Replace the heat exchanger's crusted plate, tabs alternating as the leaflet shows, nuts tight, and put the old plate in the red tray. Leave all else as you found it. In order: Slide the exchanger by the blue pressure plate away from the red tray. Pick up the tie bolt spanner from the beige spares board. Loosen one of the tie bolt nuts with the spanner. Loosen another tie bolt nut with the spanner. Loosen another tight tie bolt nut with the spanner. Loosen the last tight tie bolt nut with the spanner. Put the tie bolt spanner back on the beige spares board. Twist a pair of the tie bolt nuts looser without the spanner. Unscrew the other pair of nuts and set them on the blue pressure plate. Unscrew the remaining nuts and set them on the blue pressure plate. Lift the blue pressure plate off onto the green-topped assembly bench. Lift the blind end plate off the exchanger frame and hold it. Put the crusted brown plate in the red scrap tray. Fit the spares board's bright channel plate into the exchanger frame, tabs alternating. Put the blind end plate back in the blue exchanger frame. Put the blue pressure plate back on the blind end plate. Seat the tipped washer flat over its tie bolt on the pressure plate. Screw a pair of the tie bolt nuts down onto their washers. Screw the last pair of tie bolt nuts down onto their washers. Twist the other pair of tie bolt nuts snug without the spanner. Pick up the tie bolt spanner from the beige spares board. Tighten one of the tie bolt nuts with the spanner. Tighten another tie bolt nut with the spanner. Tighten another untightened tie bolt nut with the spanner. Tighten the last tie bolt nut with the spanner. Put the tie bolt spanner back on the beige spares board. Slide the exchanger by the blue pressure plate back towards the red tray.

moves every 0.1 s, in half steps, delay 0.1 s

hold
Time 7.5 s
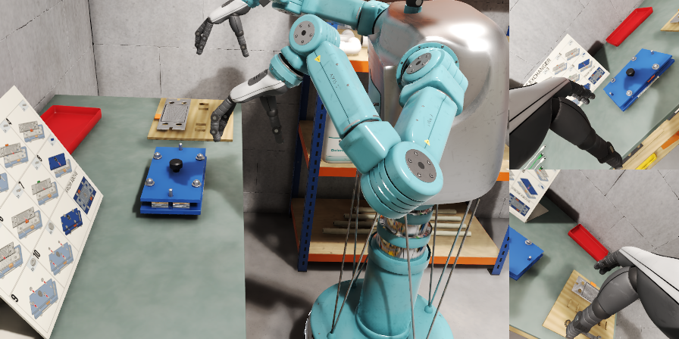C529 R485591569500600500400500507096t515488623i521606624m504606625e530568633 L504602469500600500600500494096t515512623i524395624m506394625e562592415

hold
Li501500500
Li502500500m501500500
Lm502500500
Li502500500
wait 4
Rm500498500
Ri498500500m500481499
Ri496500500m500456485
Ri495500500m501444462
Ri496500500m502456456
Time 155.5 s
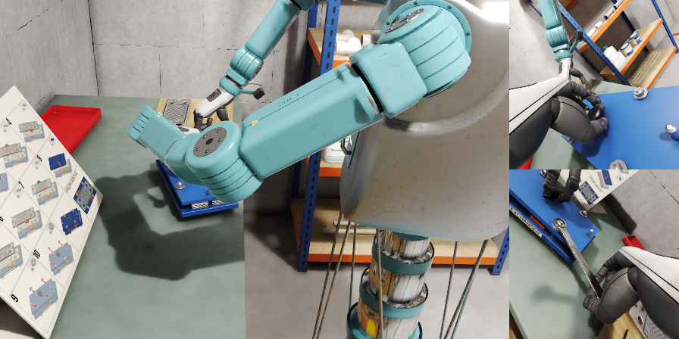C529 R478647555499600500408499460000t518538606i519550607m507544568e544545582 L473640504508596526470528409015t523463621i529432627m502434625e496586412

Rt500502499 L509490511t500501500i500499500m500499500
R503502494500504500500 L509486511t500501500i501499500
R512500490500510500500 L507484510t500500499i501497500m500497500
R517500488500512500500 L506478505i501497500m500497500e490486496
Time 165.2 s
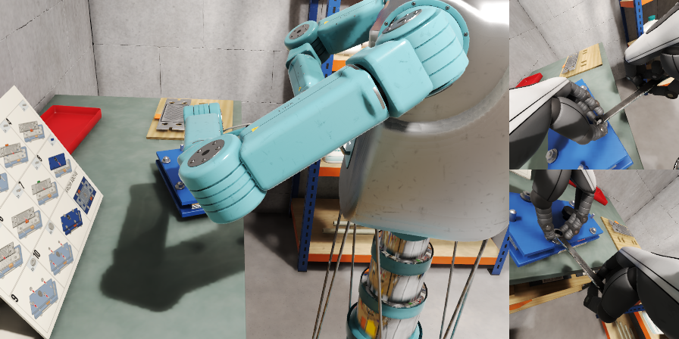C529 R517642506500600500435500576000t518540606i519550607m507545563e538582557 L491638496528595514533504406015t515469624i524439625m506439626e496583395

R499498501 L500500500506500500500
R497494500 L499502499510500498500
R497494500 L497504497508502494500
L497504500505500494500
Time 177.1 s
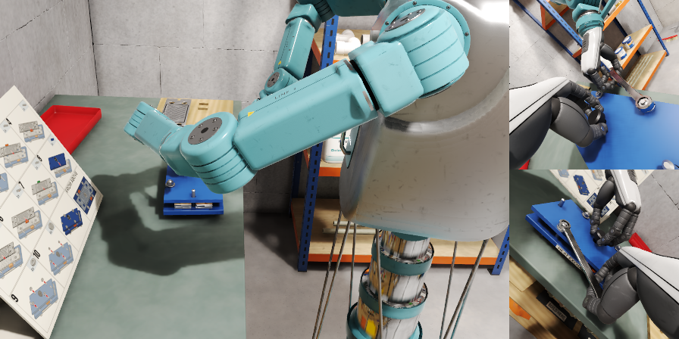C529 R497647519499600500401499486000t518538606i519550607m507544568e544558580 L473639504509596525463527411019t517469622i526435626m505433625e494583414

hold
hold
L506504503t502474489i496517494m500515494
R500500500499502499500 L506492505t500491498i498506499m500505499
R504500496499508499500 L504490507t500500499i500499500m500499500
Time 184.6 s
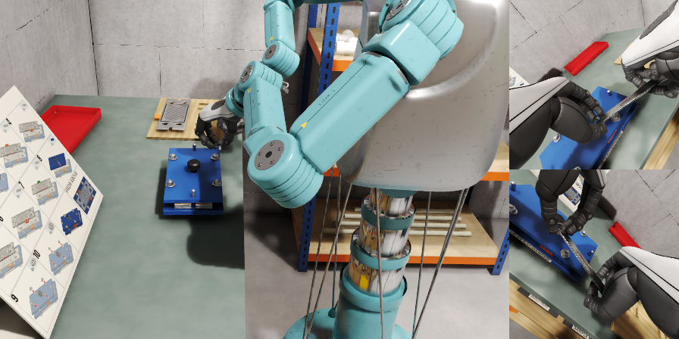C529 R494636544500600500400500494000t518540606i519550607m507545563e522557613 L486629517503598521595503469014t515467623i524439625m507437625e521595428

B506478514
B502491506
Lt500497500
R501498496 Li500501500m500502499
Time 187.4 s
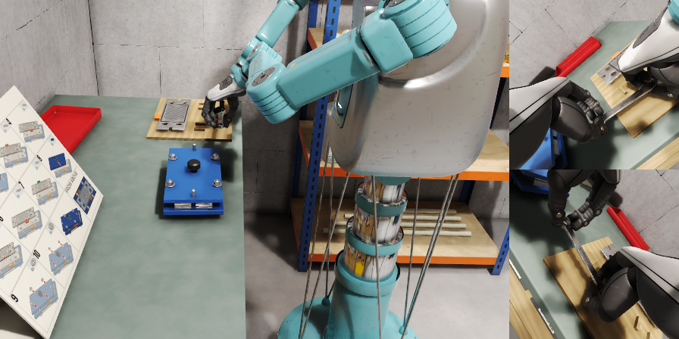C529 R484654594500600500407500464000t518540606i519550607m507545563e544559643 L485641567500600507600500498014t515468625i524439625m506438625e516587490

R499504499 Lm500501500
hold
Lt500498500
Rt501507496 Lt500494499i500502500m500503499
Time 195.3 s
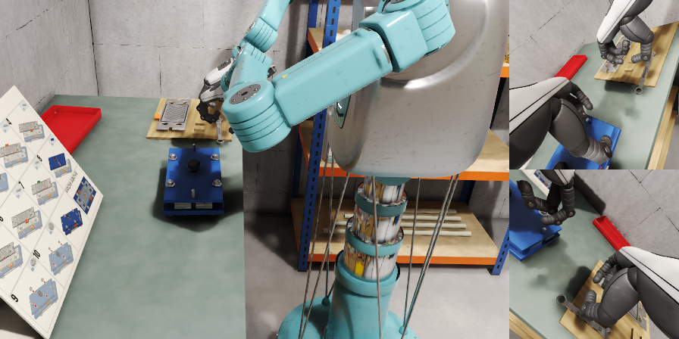C529 R484631566500600500400500493009t517530606i518564607m506543574e529556631 L486628530506599510583501444027t516486611i517430608m506456574e507578436

R502500425500522500500e447524428 L501502432496542502500t501491497i500504500e510456428
R501502426500522500500e449522422 L501504432494542503500t501489499e513454433
R501504426500522500500e455524419 L501506432496542504500t500501499e516456439
R502506428500522500500e462526418 L502508433496542504500t500498499i501506498m500500498
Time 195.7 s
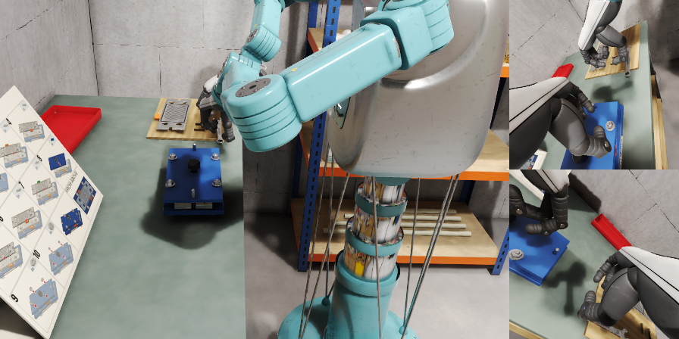C529 R484631550500600500400500509010t517529606i518565607m506543574e518561616 L486628516506600505562500422014t517474606i517435608m506457574e511569421

R503506429500522500500 L502510436496540504500t500499500i500501500m500500501
R502508431500522500500 L501512438497540506500i500499500m500500501
R501512435500520500500 L502518439499538504500t501496501m500500501
R500514439500518500500 L501520443497536503500t500498499i500502499m500500499
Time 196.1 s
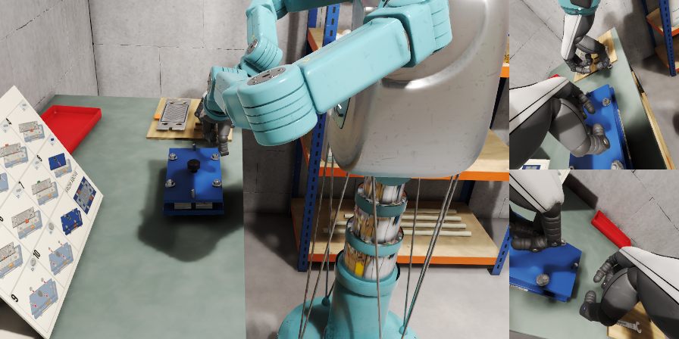C529 R485632536501600500403501525010t517529606i518565607m506543574e513567599 L486631503503600502537500407012t517473606i518436608m506457575e515562412

R501516443500518500500e494522428 L501524449497536503500t500495498i501506498m500500497
R501520449500518503500e498520432 L502528458499534504500t500499500i500499500m500499500
R502524458501514501500e502520442 L502528466500528506500m500500501
R502518474500508500500e502514466 L502520480500518503500i499496501
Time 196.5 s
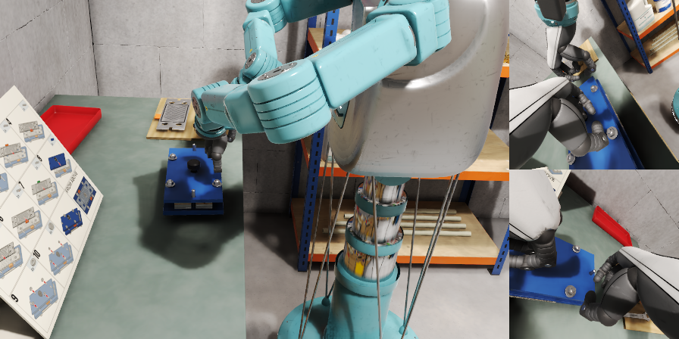C529 R485636524500600500407500537010t517529606i518565607m506543574e513572585 L487636493501600500514500401008t517470606i518438607m506456573e518561409

hold
hold
R499498501
hold
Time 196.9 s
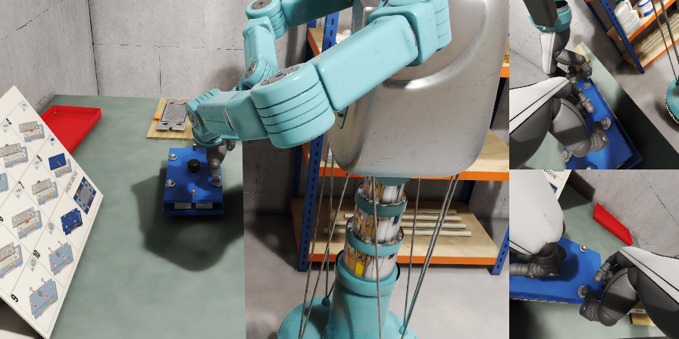C529 R485638522500600500408500539010t517529606i518565607m506543574e513573583 L487637491500600501509501400010t517471606i518435607m506457574e518562409

hold
hold
L501500499
hold
hold
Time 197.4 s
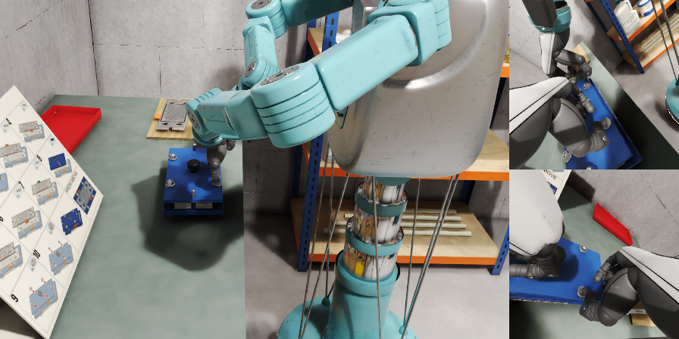C529 R485637522500600500408500539010t517529606i518565607m506543574e513572584 L487637491500600500509500400010t517471606i518435607m506457574e518562409

hold
R499514501 L500514500
R499524501500498500500 L501526499
R500526500 L503526500500498500500
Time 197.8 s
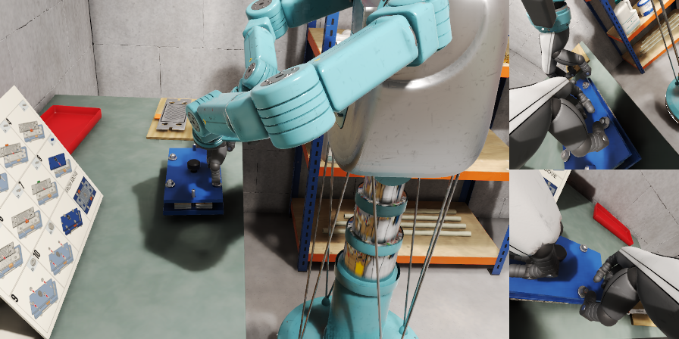C529 R485640523500600500408500539010t517529606i518565607m506543574e513574583 L487640491500600500509500400010t517471606i518435607m506457574e518563409

R500520500 L500518500
L500510500
R500504500
hold
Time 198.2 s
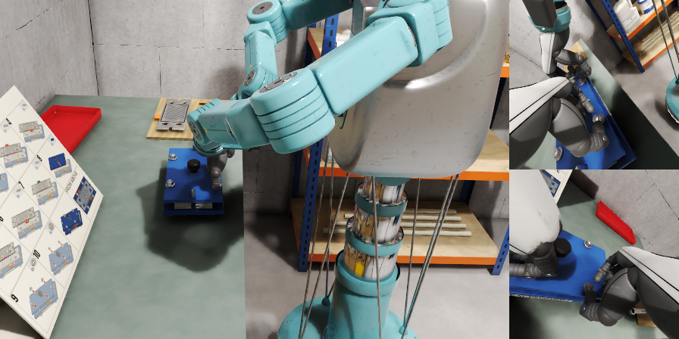C529 R485643523500600500408500538010t517529606i518565607m506543574e514575583 L487643491500600500510500400010t517471606i518435607m506457574e518564409

hold
Rt500505500i500495500 Lt500495500i500505500
hold
hold
Ri500495500 Li500505500
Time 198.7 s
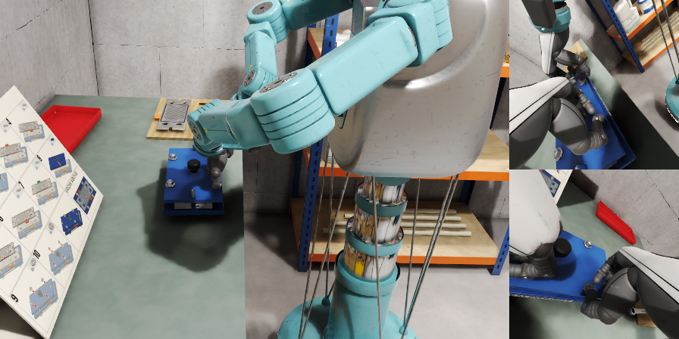C529 R485643522500600500408500538003t517533606i518561608m506543574e514575583 L487643491500600500510500400003t517467607i518439608m506457574e518564409

Rt500497500i500495500 Lt500499500i500505500
Lt500499500
Ri500495500 Lt500498500i500500499
Rt501502499i501498499 Lt501498498i501504498
Rt502510496i502492495m500500498 Lt502489493i503512493m500500497
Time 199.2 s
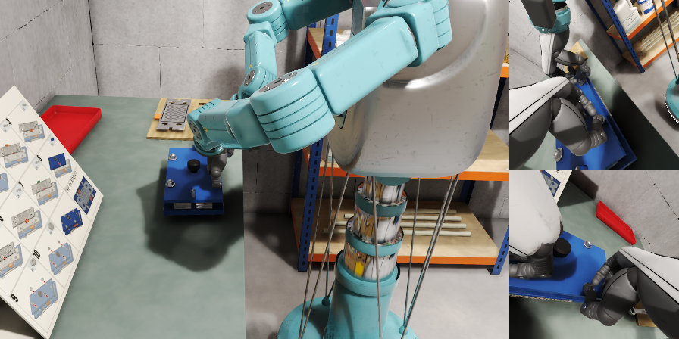C529 R484642523500600500408500538004t517531606i518557609m506543574e514575583 L487642491500600500510500400001t517465607i518441608m506457574e518564410

Rt502518491i503486489m500500497 Lt502482488i504519487
Rt502521487i504481485m500500497 Lt502480487i503521486m500500497
Rm500500497 Lt502479486i501521485m500500497
Rt502522487i504479485m500500497 Lm500500497
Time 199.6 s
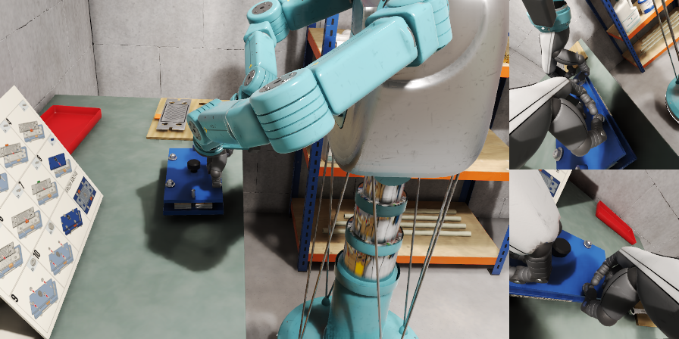C529 R485642523500600500408500538001t518534606i519557608m506543571e514575583 L487642491500600500510500400001t517465606i520442608m506457571e518564410

Rm500500497 Lm500500497
Ri505478484m500500497 Lm500500497
hold
R500502500500484500500i505478483m500500497 L499502499497486500500m500500497
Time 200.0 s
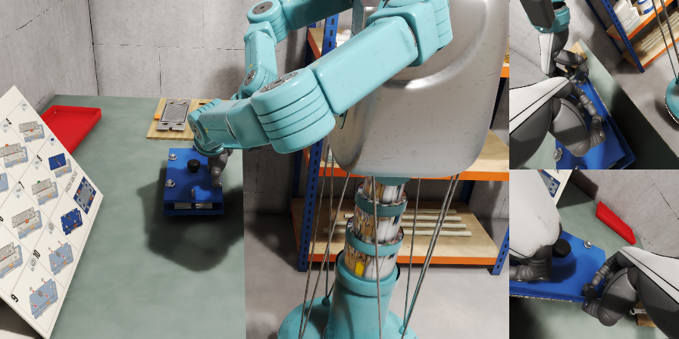C529 R485642523500600500408500538001t517534607i518557609m506543567e514575583 L487642491500600500510500400001t516465607i519442609m506457567e518564409

R500502500500458500500 L499502499497458500500e521516487
R499502499500436500500t503522486m500500497 L499502499500436500500m500500497e545546479
R499502499500422500500 L500502497501422501500e563574480
R499502499500410500500e495456561 L498502496500410500500e562582492
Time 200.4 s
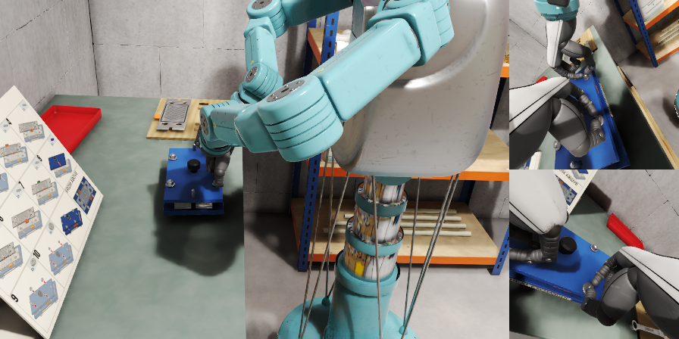C529 R484642523500600500400500507001t519534607i518557609m506543564e513570592 L488642491500600499540499408001t515465607i519442609m506457564e525572406

R499502499500402500500m500501499 L500502494500402500500t506478485m500499499
R499502499500400500500e496444545 L500502494501398501500
R500504497500398500500 L500502494501396501500
R503504497501398499500 L501502493500396500500
